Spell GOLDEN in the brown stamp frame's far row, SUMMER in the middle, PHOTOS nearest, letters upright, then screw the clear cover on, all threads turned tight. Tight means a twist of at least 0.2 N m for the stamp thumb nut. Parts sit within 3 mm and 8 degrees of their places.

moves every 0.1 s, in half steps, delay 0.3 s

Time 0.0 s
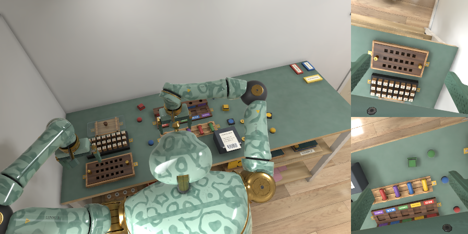C550 R488706406500600500402500479110e560653404 L399701364500600500402500478110e381640295

hold
B501498502
B505494506
B510489512
B515483518
B519478523
R502500501 L502498501 B522474528
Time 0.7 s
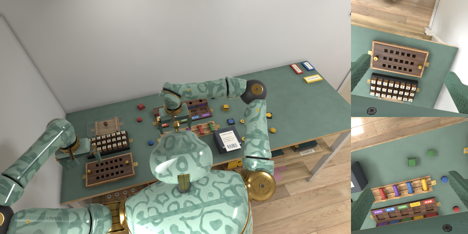C550 R488706407500600500403500477110e560653405 L400701364501600500403501477110e382640295

B525471531
B527470533
B528469534
B527469533
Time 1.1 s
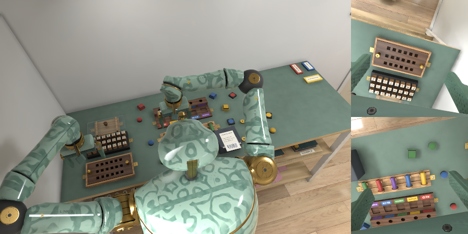C550 R488706417500600500405500470110e560653418 L403701368501600500405500470110e390640297

L501500498 B525471531
B523474529
B520477525
B516481520
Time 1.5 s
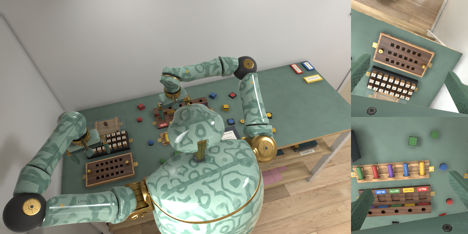C550 R487706430500600500408500461110e558653438 L407701373501600500408500461110e401640300

B512486514
B507492509
hold
hold
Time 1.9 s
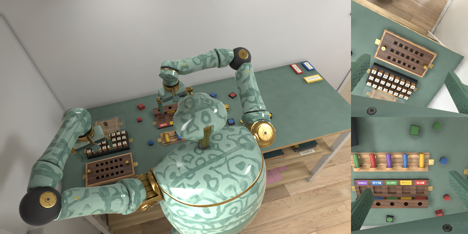C550 R486706438500600500411500455110e555653453 L410701376500600500411500455110e410640303

hold
hold
hold
hold
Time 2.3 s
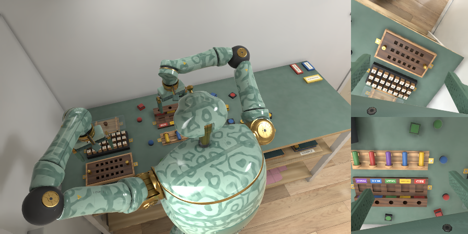C550 R485706439500600500411500454110e555653456 L410701376501600500412500453110e411640304

hold
hold
L496498500503500499500
L484498500506502497500
L470500497510504494500
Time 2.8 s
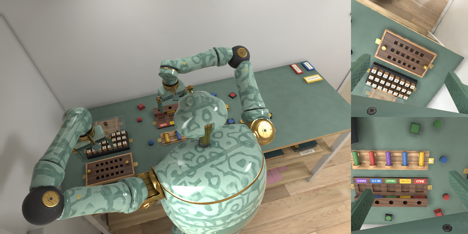C550 R485706439500600500411500454110e555653456 L410701376501600500412500453110e411640304

L458502497515506495500e481540473
L446506497518508492500e477552468
L439514498521512491500e468568468
L434526499522514490500e463582472
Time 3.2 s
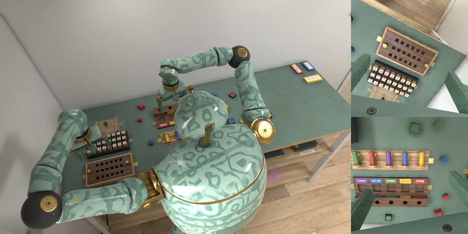C550 R485706440500600500411500454110e555653456 L407701376503600504411505455110e409644302

L432540502524518491500e460596482
L433556512524526491500e456610493
L441570526524532491500e454614513
L453584542520538493500e453618533
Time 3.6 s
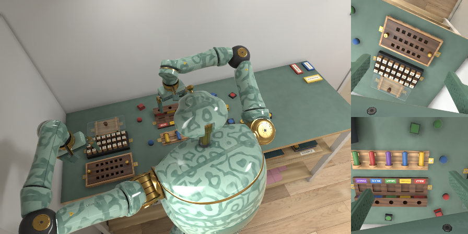C550 R485706440500600500411500454110e555653456 L396703376510598517409516463110e402658295

L470592561518544497500e456610558
L487596580516550500500e458604582
L504596594512556502500e465588602
L521584609510562510500e472566618
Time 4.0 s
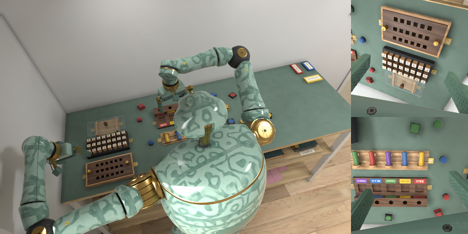C550 R485706439500600500411500454110e555653456 L383716380523592531405528486110e393683297

L533572616509566517500e481548630
L540556615506568522500e492528631
L541540609503568527500e501506632
L540526599501566531500e509490625
